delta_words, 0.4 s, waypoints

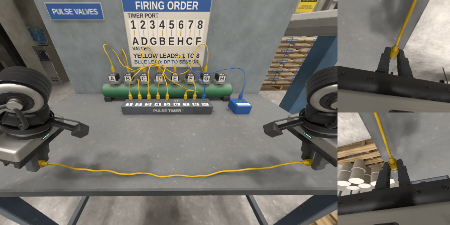R 363 263 189, 42 91 0, 0 0 100, 16. L -326 264 185, -42 91 0, 1 0 -100, 16. Base. Head 0 32. Camera 327, 0 54 84, 100 0 0

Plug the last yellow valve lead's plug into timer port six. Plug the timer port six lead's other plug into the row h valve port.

R tipaway 0 close 16 L up 1 tipaway 0 close 16 B502500500
